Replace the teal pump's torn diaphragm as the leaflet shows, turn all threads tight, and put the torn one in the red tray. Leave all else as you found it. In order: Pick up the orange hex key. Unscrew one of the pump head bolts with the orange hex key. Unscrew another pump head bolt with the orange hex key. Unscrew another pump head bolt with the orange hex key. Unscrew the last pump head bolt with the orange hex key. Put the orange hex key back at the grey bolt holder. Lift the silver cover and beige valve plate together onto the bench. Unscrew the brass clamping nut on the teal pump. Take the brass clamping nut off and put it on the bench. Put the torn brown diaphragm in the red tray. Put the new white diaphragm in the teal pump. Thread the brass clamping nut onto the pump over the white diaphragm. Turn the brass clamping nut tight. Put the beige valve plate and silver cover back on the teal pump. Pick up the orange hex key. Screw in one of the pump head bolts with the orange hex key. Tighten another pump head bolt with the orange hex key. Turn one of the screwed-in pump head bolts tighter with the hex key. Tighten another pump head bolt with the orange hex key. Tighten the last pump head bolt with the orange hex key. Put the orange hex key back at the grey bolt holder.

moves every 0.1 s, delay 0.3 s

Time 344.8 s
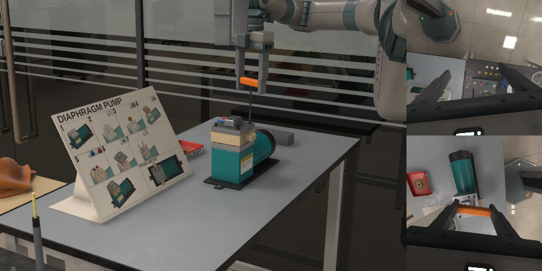C516 R535585659500600500557500418079e584536725 L513523478500600500476500403128e579466426

R501500500499574501500
R501500500499574500500
R501500500499573500500
R501500500499573500500e501498501
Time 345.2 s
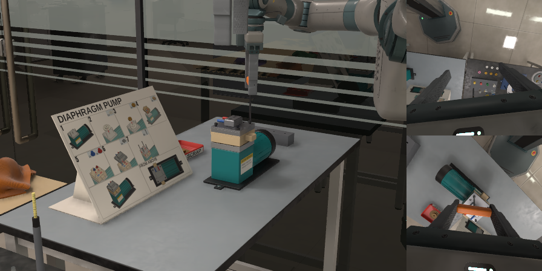C516 R535585659500600500483500401079e584536726 L513523478500600500476500403128e579466426

R501500500500574500500
R501500500500574500500
R502500500499574501500
R502500500499574501500
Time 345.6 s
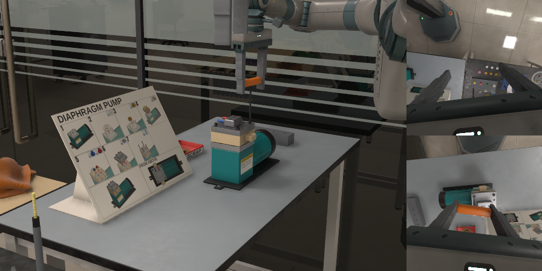C516 R535585659500600500417500444079e584536726 L513523478500600500476500403128e579466426

R502500500499574501500e502499501
R501500500499574500500
R501500500499574500500
R501500500499574500500
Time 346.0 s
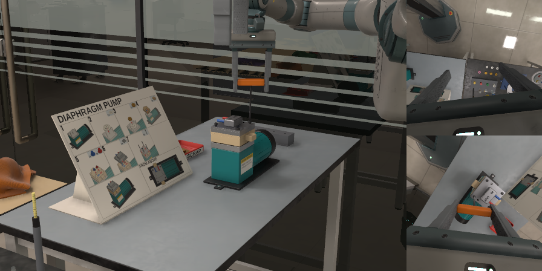C516 R535585659499600500402499522079e584536726 L513523478500600500476500403128e579466426

R501500500500574500500
R501500500500574500500e500499500
R501500500500574500500
R501500500500574501500
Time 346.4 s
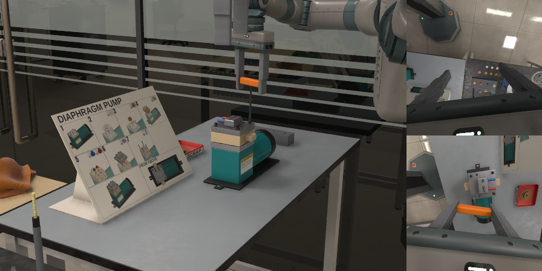C516 R535585659500600500449500586079e584536726 L513523478500600500476500403128e579466426

R502500500500573501500
R501500500500573501500e500498501
R501500500499573500500
R501500500499574500500
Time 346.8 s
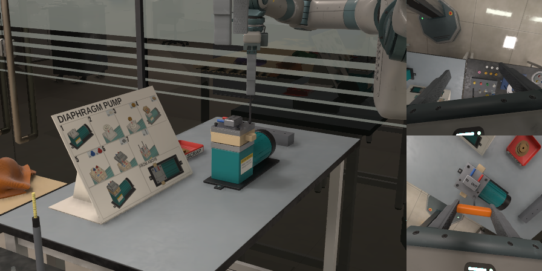C516 R535585659500600500528500596079e584535726 L513523478500600500476500403128e579466426

R501500500499574500500
R501500500500574500500
R501500500500570500500
R501497500500551500500e499496500
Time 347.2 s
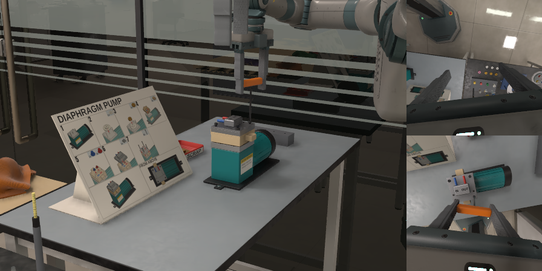C516 R535585659500600500589500546079e584535726 L513523478500600500476500403128e579466426

R501494500500526500500
R501493500500489500500
R501494500500459500500
R502497500500438500500
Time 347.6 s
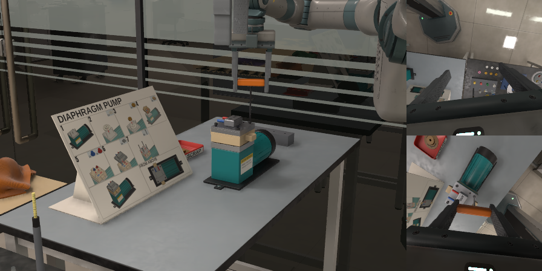C516 R535585659500600500598500478079e584534726 L513523478500600500476500403128e579466426

R502499500500429500500
R501499500500427501500e501501500
R501499500500426501500
R501499501500426501500
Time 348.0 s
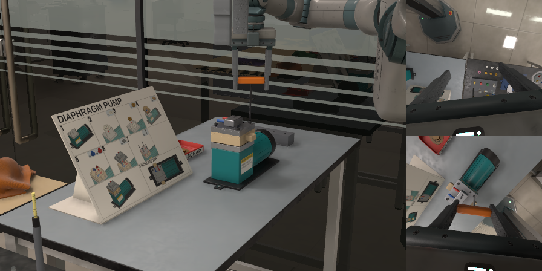C516 R535584659500600500598500519079e584534726 L513523478500600500476500403128e579466426

R501500501501426500500
R501499501501426500500
R501499500501426500500e498500499
R501499500500425500500
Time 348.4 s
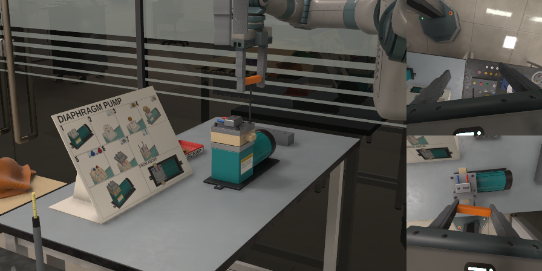C516 R535584659500600500554500584079e584535726 L513523478500600500476500403128e579466426

R501499500500425500500
R502499500500425500500
R502499500500426500500
R501499500500426500500
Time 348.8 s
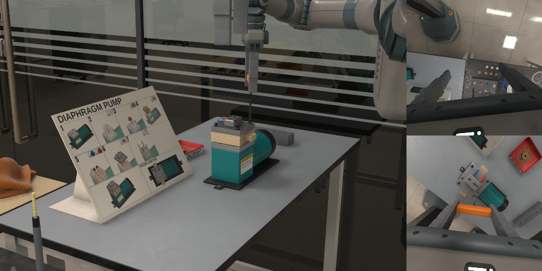C516 R535584659500600501475499597079e584535726 L512523478500600500476500403128e579466426

R501500500500425500500e499500499
R501499500500425500500
R501499500500425500500
R501499500501425500500
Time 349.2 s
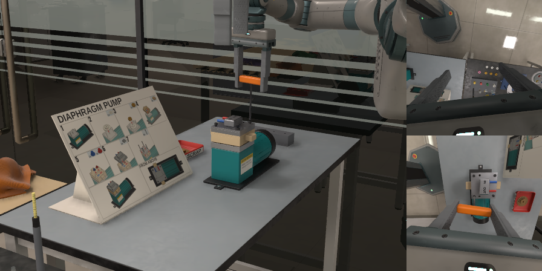C516 R535584659499600500412499548079e584536726 L513523478500600500476500403128e579466426

R501499500501426500500
R501499500501426500500e499491501
R501499500500426500500e501488502
R501499500500425500500
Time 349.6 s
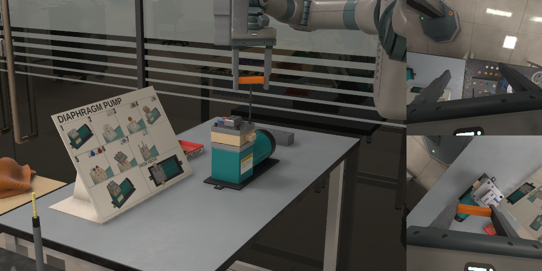C516 R535584659500600500405500468079e584536726 L513523478500600500476500403128e579466426

R501499501500425500500
R502499500500425500500e500499500
R501500500501429500500
R501501500501448500500
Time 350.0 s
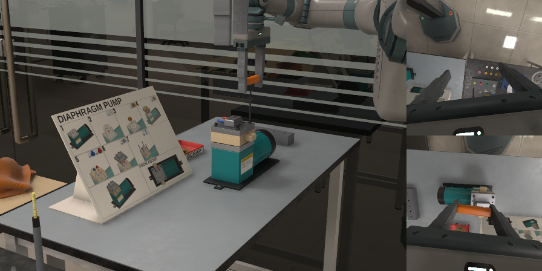C516 R535584659500600500459500409079e584534726 L513523478500600500476500403128e579466426

R501503500
R501504500
R501504500
R502503500500499500500
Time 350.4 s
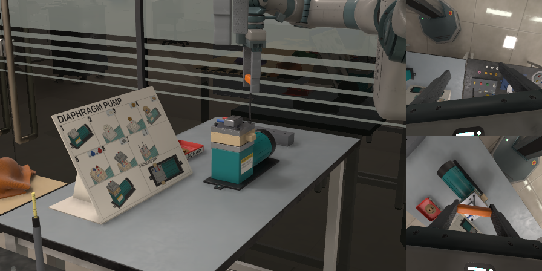C516 R535584659500600500529500404079e584534726 L513523478500600500476500403128e579466426

hold
hold
hold
R501500501499522500500
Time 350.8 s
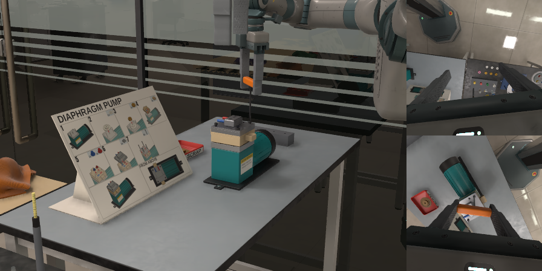C516 R535585659500600501534501406079e584534726 L513523478500600500476500403128e579466426

R501500501499545500500
R501500501499565500500
R501500500500572500500e500498501
R501500500500574500500
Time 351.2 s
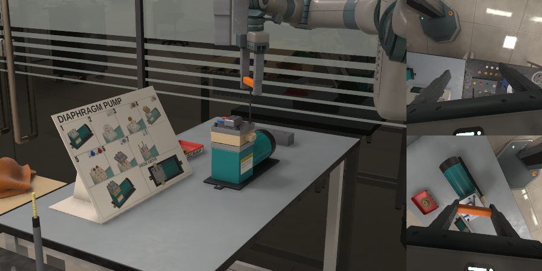C516 R535585659500600500525500403079e584534726 L513523478500600500476500403128e579466426

R501500500500574500500
R501500500500574500500
R501500500500574501500
R502500500499574501500e501498500
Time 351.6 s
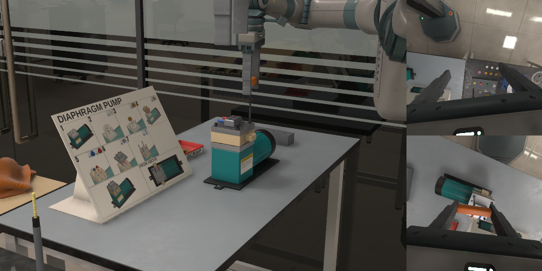C516 R535585659500600500450500414079e584534726 L513523478500600500476500403128e579466426

R502500500499574501500
R501500501499575501500
R501500500499575500500
R501500500499575500500
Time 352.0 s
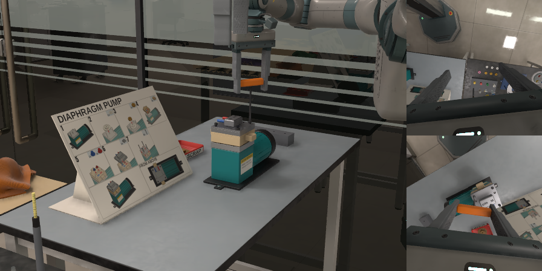C516 R535585659500600501403500478079e585534726 L513523478500600500476500403128e579466426

R501500500500574500500e499498500
R502500500500574500500
R502500500500574500500
R502500500500575501500
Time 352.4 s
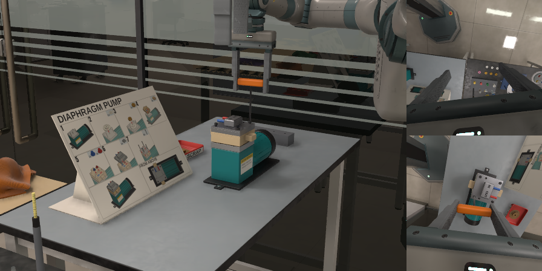C516 R535585659500600500417500556079e585534726 L513523478500600500476500403128e579466426

R501500500499575500500
R501500500499575500500e500498500
R501500500499574500500
R501500500500574500500
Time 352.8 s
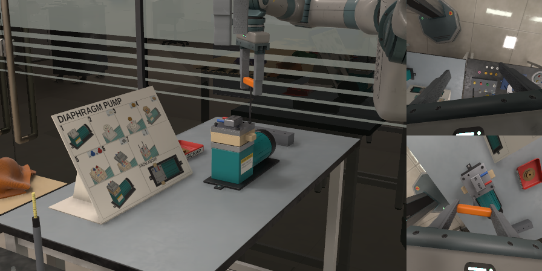C516 R535585659499600501485499599079e585533726 L513523478500600500476500403128e579466426

R501500500500574500500
R501500500500574500500
R501500500500575500500e499498500
R501500500500575500500
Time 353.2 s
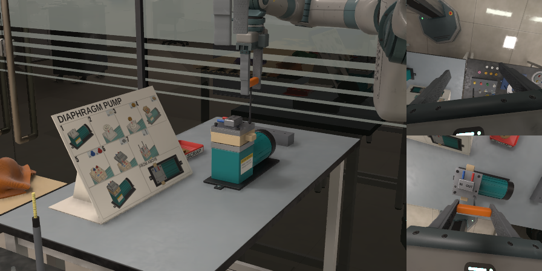C516 R535585659500600500562500579079e585533726 L513523478500600500476500403128e579466426

R501500500500571500500
R501497500500552500500
R501494500500526500500
R501493500500489500500
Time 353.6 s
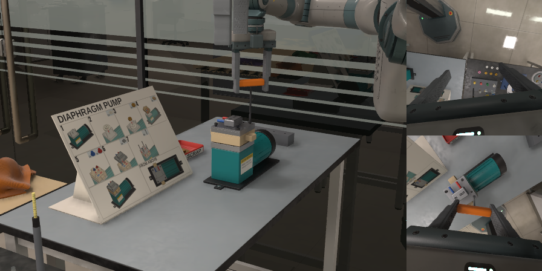C516 R535585659500600500600500508079e585532726 L513523478500600500476500403128e579467426

R502494500500458500500
R502497500500438501500e501499500
R502499500500429500500
R501499501500427500500
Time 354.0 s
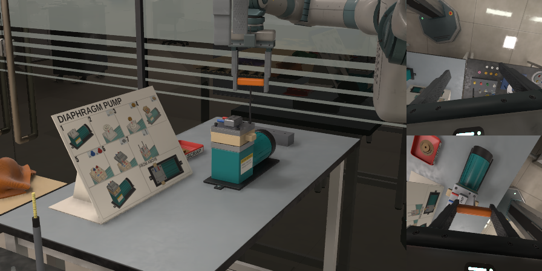C516 R535584659500600500599500484079e584532726 L512523478500600500476500403128e579467426

R501500500500426500500
R501499501500426501500
R501499500500425501500e500502500
R501499501500425501500
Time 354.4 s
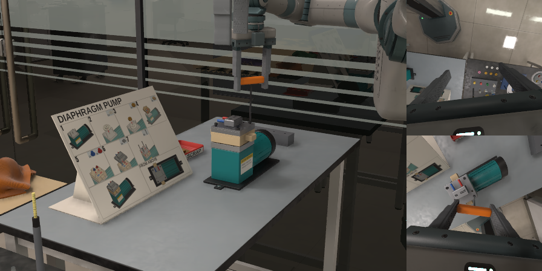C516 R535584659500600500582500557079e584532726 L513523478500600500476500403128e579466426

R502499500501425500500
R501499500501426500500e499500500
R501499500500426500500
R501500500500426500500
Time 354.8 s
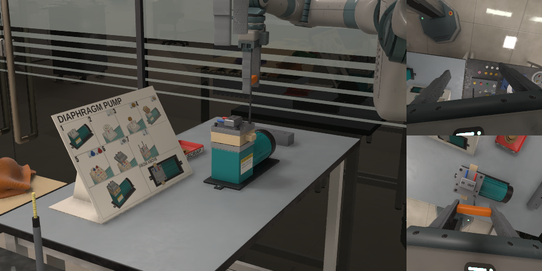C516 R535584659499600500514500599079e585533726 L513523478500600500476500403128e579467426

R501499500500425500500
R501499500500425500500
R501499500501425500500e498501499
R501499500501426500500
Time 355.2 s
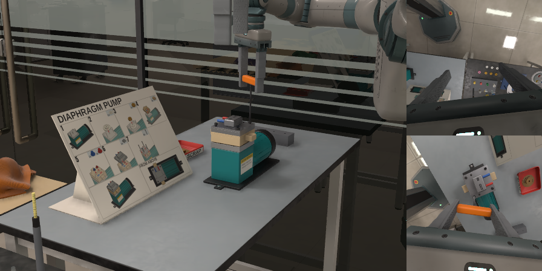C516 R535584659500600500438500578079e585533726 L513523478500600500476500403128e579466426

R501499501501426500500
R501500500500425500500
R501499500500425500500
R501499500500425500500e499500500
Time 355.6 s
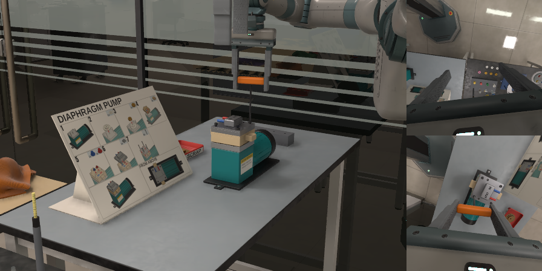C516 R535584659499600500400499507079e584534726 L513523478500600500476500403128e579466426

R501499500501426500500
R502499500501426500500
R501499500501425500500
R502499500500425500500e499501499
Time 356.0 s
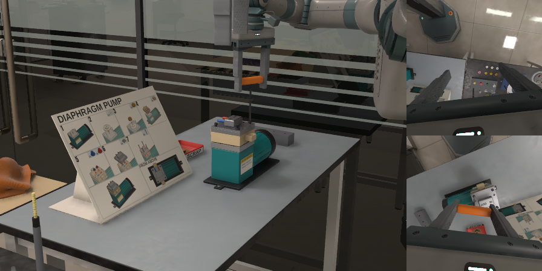C516 R535584659499600500427500432079e584534726 L513523478500600500476500403128e579466426

R501500500500429500500
R501501501500448500500
R501503501
R501504501
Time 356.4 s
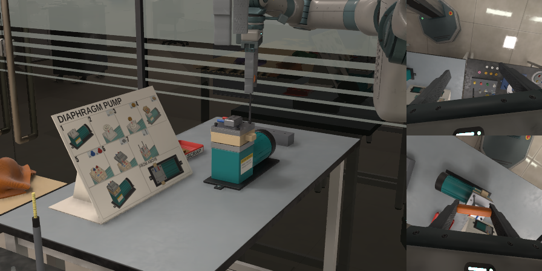C516 R535584659500600500501500400079e584535726 L513523478500600500476500403128e579467426

R501504500
hold
hold
R501500500500499500500
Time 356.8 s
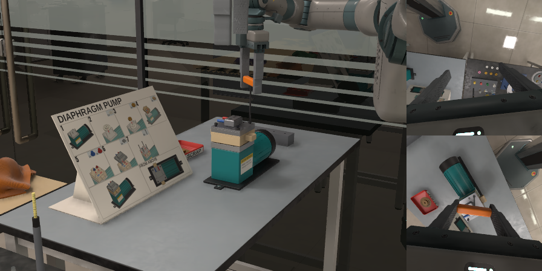C516 R535585659500600500535500406079e584536726 L513523478500600500476500403128e579467426

hold
hold
hold
R502500500500523501500
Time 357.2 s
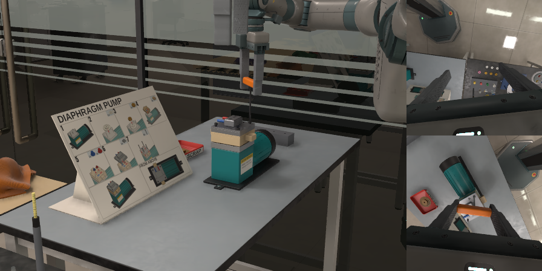C516 R535585659500600500536500407079e584536726 L513523478500600500476500403128e579467426

R502500500500546501500
R501500500500565501500e500497500
R501500500499572500500
R501500501499574500500
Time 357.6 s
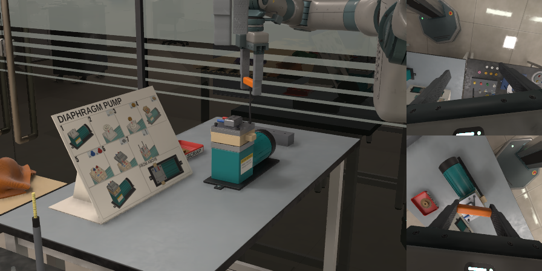C516 R535585659499600500518501402079e584536726 L513523478500600500476500403128e579467426

R501500501499575500500
R501500500499575500500
R501500500500575500500
R501500500500574500500e499498500
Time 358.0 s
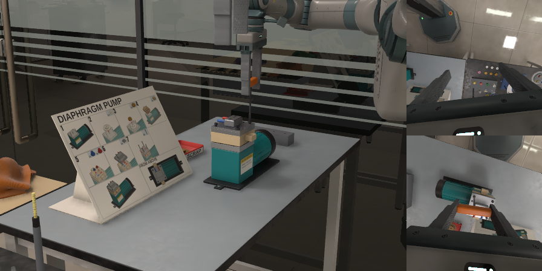C516 R535585659500600500442500419079e584535726 L513523478500600500476500403128e579466426

R502500500500574500500
R502500500499575501500
R502500500499575501500
R502500500499575500500
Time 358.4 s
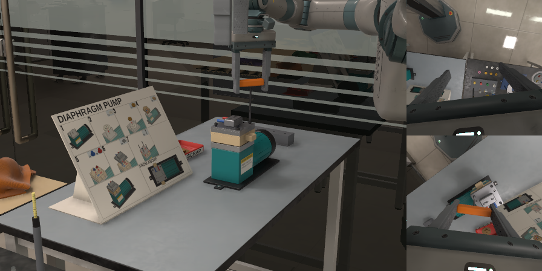C516 R535585659500600501401500487079e584535726 L513523478500600500476500403128e579466426

R501500500499575500500e500499500
R501500500499575500500
R501500500500575500500
R501500500500574500500
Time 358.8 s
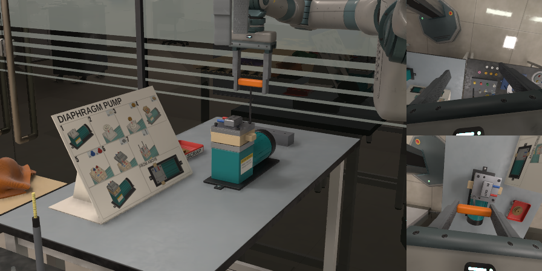C516 R535585659499600500423500564079e585535726 L513523478500600500476500403128e579466426

R501500500500574500500e499498500
R501500500500575500500
R502500500499575500500
R502500500500575501500
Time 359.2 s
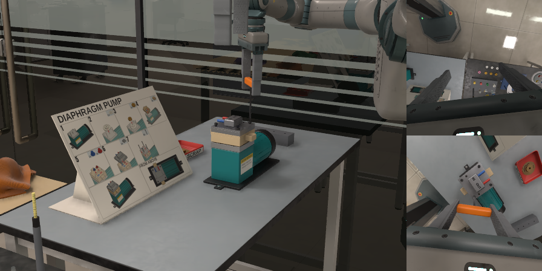C516 R535585659500600500495500600079e584535726 L513523478500600500476500403128e579466426

R502500500500575501500
R501500500500575500500e499499500
R501500500499575500500
R501500500499575500500
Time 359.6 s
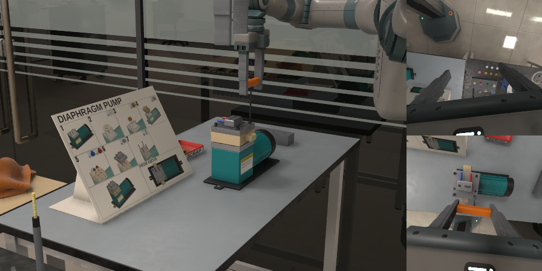C516 R535585659499600500570500571079e585534726 L513523478500600500476500403128e579466426

R501500500499571500500
R501497500500552500500
R501494500500526500500
R501493500500489500500e499495500
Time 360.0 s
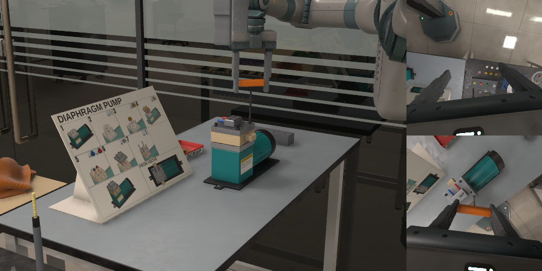C516 R535586659499600500600501497079e585534726 L513523478500600500476500403128e579466426

R501494500500458500500e499496500
R502497500500438500500e500498500
R502499500500429500500
R501499501500427500500
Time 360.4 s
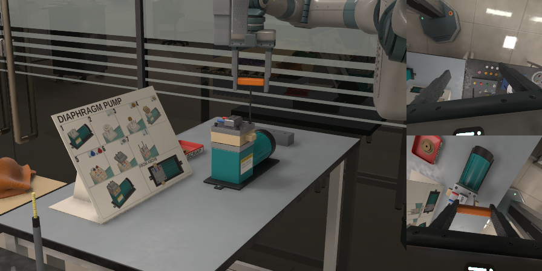C516 R535584659500600500600500491079e585533726 L512523478500600500476500403128e579466426

R501500501500426500500
R501499500501426501500
R501499500500425501500
R501499500500425501500e500500500
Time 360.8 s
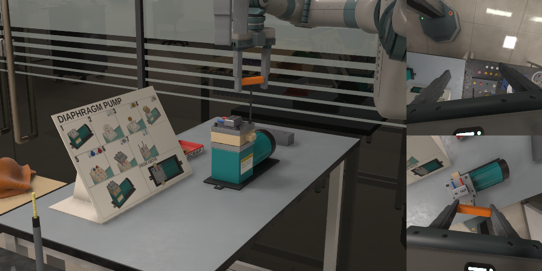C516 R535584659500600500577500564079e585534726 L513523478500600500476500403128e579466426

R501499500500425500500
R501499501501426500500
R501499500501426500500
R501499500500426500500
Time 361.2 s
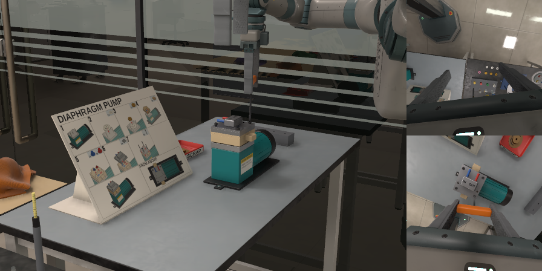C516 R535584659500600500505500600079e585534726 L513523478500600500476500403128e579466426

R501499500500425500500e500500500
R501499501500425500500
R501499501500425500500
R501500501500426500500
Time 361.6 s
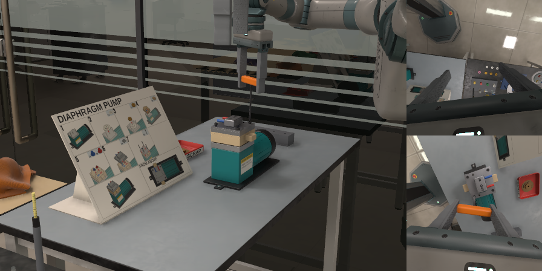C516 R535584659500600500430500572079e584535726 L513523478500600500476500403128e579466426

R501499500501426500500
R501499500501426500500
R501499500501425500500e497500499
R501499500500425500500
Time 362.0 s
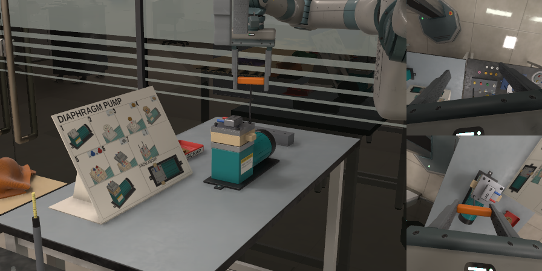C516 R535584659500600500400500498079e584535726 L513523478500600500476500403128e579466426

R501499500500425500500
R501499500500425500500
R501499500501425500500e499500500
R501500500501426500500
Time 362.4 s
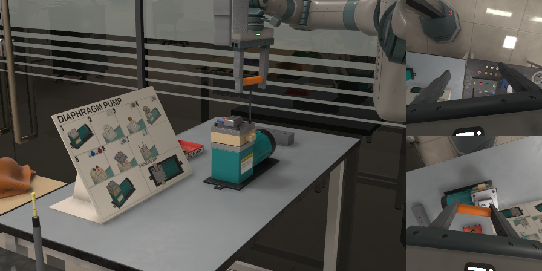C516 R535584659500600500434500425079e584535726 L513523478500600500476500403128e579467426

R502500500501429500500
R502502499500448500500
R502503500
R501504500
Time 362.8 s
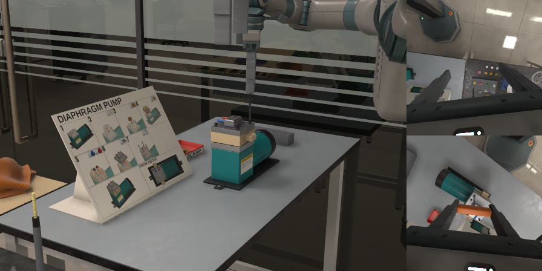C516 R535584659500600500509500400079e584536726 L513523478500600500476500403128e579466426

R501504500
R501502500500499500500
hold
hold
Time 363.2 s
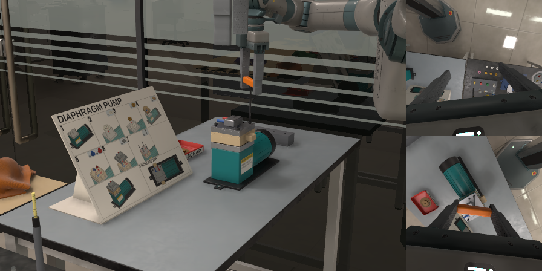C516 R535585659500600500534500406079e584537726 L513523478500600500476500403128e579466426

hold
R501500500500523500500
R501500500500545500500
R501500500500564500500e500498501
R501500500499571501500
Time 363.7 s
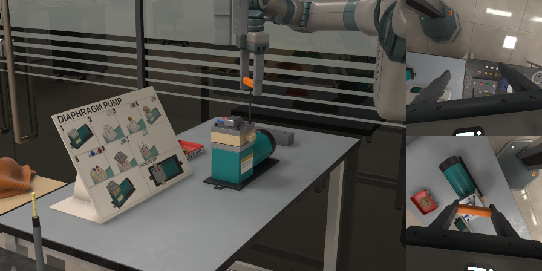C516 R535586659500600500534500406079e584537726 L513523478500600500476500403128e579466426

R501500501499574501500
R501500501499575501500
R501500501499575500500
R501500500500575500500
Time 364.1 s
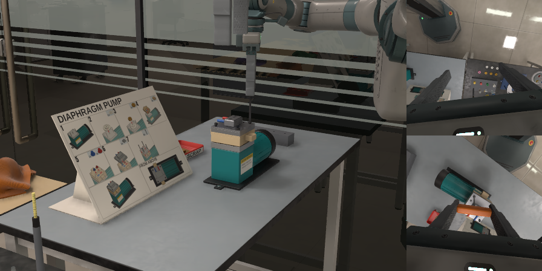C516 R535586659500600501469500405079e584536726 L513523478500600500476500403128e579466426

R501500500500574500500e499498500
R502500500500574500500
R502500500500574501500
R502500500500575501500
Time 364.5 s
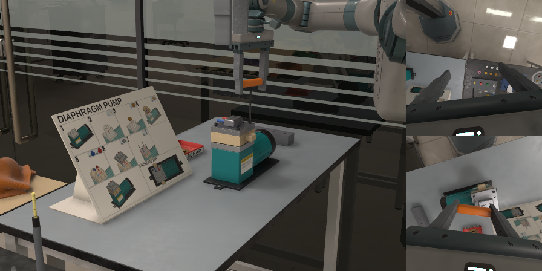C516 R535586659500600500409500459079e584537726 L513523478500600500476500403128e579466426

R502500500499575500500
R501500500499575500500
R501500500499574500500e500498500
R501500500500574500500
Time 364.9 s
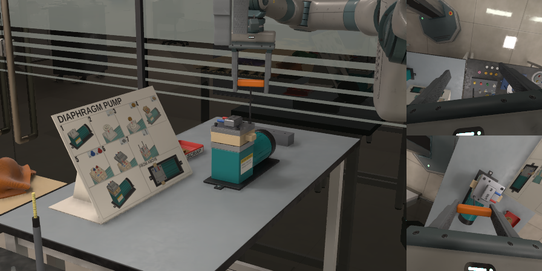C516 R535586659499600501408499538079e584536726 L513523478500600500476500403128e579466426

R502500500500574500500
R502500500500575500500
R502500500500575501500
R501500500499575500500
